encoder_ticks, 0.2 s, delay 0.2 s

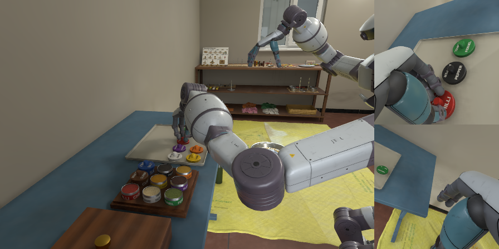R joints 117 76 -43 126 -97 97 -135, 591 -364 1117, 0 0 -100, 100 0 0, 119, tips 21 -14 152, 30 130 154, 6 130 155. L joints 102 33 -60 92 59 -71 19, 868 56 834, 0 0 -100, -84 54 0, 19, tips 21 -38 153, 33 -78 155, 9 -78 154. Torso joints 285. Base. Camera 439 960 1265, 39 -85 -35, -91 -40 -2
3379,2915,1559,3482,945,3155,514,119,21,-14,152,30,130,154,6,130,155,3214,2426,1366,3100,2718,1237,2260,19,21,-38,153,33,-78,155,9,-78,154,285,0,0,2048

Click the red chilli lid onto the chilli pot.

3379,2914,1559,3482,945,3155,514,119,21,-14,152,30,130,154,6,130,155,3213,2427,1366,3101,2718,1237,2260,5,21,-46,153,33,-69,155,9,-71,154,285,0,0,2048
